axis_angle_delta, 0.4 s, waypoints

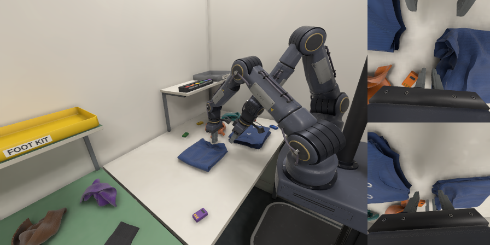R 414 25 76, 44 1 -90, -2 100 0, 49. L 537 28 28, 0 0 -100, -3 100 0, 14. Base. Camera 36 784 563, 65 -65 -41, -73 -67 -9

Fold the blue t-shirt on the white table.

right position: 0.1 0.1 0.0
left position: 1.1 -1.2 2.3; rotation: 0.10 0.87 0.48 0.2; gripper: 3.2
base: 0.0 0.0 0.0
